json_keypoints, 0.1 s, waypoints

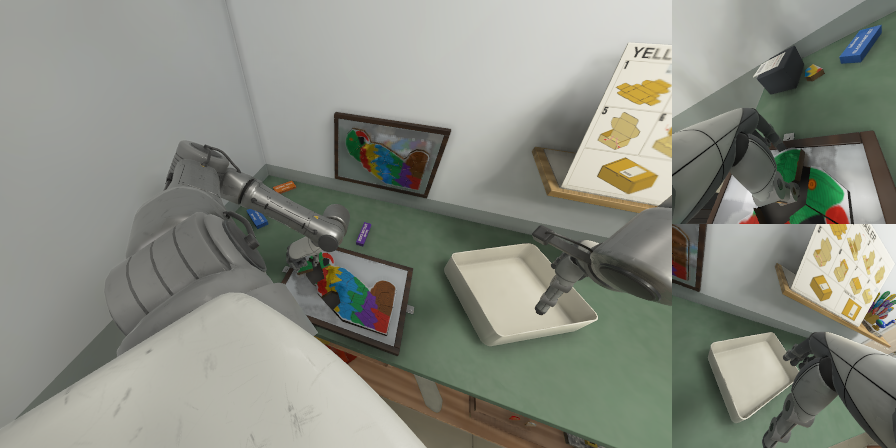R 561 -24 305, 0 0 -100, 100 0 0, 104, tips 9 -10 133, 25 112 135, 7 113 135, -11 113 131. L 312 478 33, 1 -1 -100, 87 -49 1, 33, tips 13 -15 134, 16 -79 135, 7 -48 69, -11 -46 62. Base. Head 50 47. Camera 107 63 719, 44 52 -73, 77 -64 0
{"right": {"points": [561.6, -23.6, 424.9, 499.5, -23.8, 305.0, 623.2, -23.8, 304.7], "thumb": [8.8, -10.0, 133.1], "index": [24.9, 112.2, 134.9], "middle": [6.5, 112.7, 135.3], "ring": [-11.4, 113.1, 131.3]}, "left": {"points": [310.9, 479.0, 152.5, 335.2, 465.1, 32.9, 289.2, 490.7, 32.2], "thumb": [12.7, -15.0, 133.9], "index": [16.3, -79.5, 135.0], "middle": [7.1, -48.3, 69.4], "ring": [-10.9, -46.2, 62.0]}, "base": [0.0, 0.0, 0.000], "head": [0.872, 0.821]}

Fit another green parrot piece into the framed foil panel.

{"right": {"points": [560.7, -23.7, 425.1, 498.7, -23.9, 305.2, 622.4, -23.9, 305.0]}, "left": {"points": [294.6, 488.0, 154.4, 335.8, 464.8, 40.3, 285.6, 492.7, 31.3], "thumb": [12.8, -12.3, 133.9], "index": [16.2, -85.6, 134.8], "middle": [7.1, -48.3, 69.3], "ring": [-10.9, -46.3, 62.0]}, "base": [-0.2, 0.5, 0.000], "head": [0.864, 0.823]}
